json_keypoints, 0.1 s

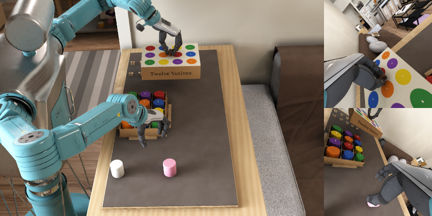R 487 -166 129, 0 -1 -100, 71 70 0, 55, tips 15 12 124, 24 82 125, 6 82 125. L 540 266 185, 0 0 -100, -100 -5 0, 6, tips 15 -34 124, 24 -54 125, 6 -55 125. Base. Camera 600 -1106 997, -6 78 -62, 100 3 -6
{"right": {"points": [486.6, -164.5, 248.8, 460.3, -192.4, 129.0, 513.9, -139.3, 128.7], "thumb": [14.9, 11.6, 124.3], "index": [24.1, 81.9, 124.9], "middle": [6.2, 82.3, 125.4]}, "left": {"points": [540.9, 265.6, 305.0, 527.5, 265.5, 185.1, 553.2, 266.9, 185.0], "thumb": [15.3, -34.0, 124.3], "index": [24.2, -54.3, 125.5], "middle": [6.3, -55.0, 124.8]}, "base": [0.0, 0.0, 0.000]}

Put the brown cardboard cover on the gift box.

{"right": {"points": [486.6, -164.7, 248.8, 460.3, -192.5, 129.0, 514.0, -139.4, 128.7], "thumb": [15.1, 11.8, 124.3], "index": [24.1, 82.1, 124.9], "middle": [6.1, 81.6, 125.4]}, "left": {"points": [529.7, 244.9, 306.0, 518.6, 246.0, 186.1, 538.4, 243.6, 185.9], "thumb": [17.3, -45.0, 120.3], "index": [23.2, -49.0, 123.5], "middle": [6.0, -51.6, 122.9]}, "base": [-0.1, -0.1, 0.000]}
